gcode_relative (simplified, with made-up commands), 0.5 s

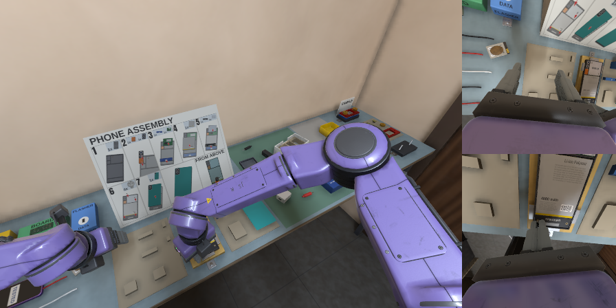R 415 9 835, 1 1 -100, 53 -85 0, 4. L 456 225 909, 49 -3 -87, 22 -96 15, 70. Base. Camera 132 -19 1450, 73 -17 -66, -22 -97 0

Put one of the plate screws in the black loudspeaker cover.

T1 G91 G1 X0.0 Y0.0 Z-1.0 A0.0 B0.0 C0.0 S6.0
